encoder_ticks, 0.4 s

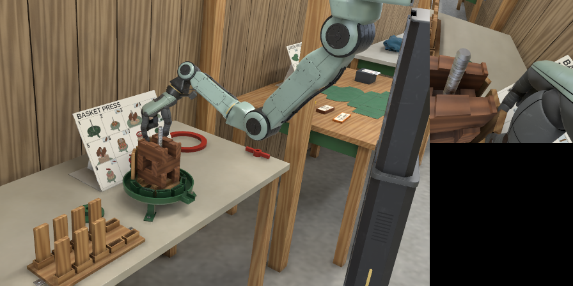R joints 20 29 82 34 -92 -49, 685 -79 208, -5 8 -100, 79 62 1, 20, tips 20 30 149, 20 84 150, 8 54 76, -13 51 67. Torso joints 748. Base. Camera -31 1373 930, 29 -86 -41, -93 -35 8
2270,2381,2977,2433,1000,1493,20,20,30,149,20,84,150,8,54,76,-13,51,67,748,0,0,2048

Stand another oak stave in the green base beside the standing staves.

2270,2373,2951,2433,1029,1474,5,21,42,146,21,72,148,8,53,76,-13,51,68,749,0,0,2048
